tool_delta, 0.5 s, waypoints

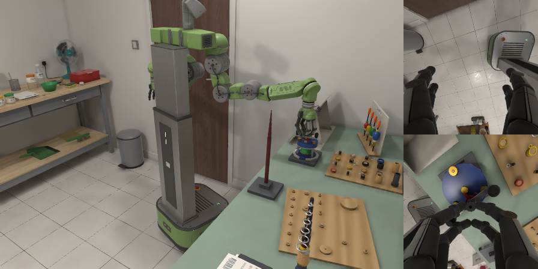R 524 659 1430, 0 100 0, 45 0 -90, 15, tips 18 -15 147, 18 16 146, -18 8 144, -18 -7 144. L -367 696 2189, 0 100 0, 61 0 -79, 126, tips 18 74 147, 18 -74 147, -18 -74 147, -18 74 147. Base. Camera 820, -1 41 91, 100 3 0

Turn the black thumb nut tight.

R510484500500500632486t500508497i500489496m500501500r500500500 L500500500500500500500 B501500500
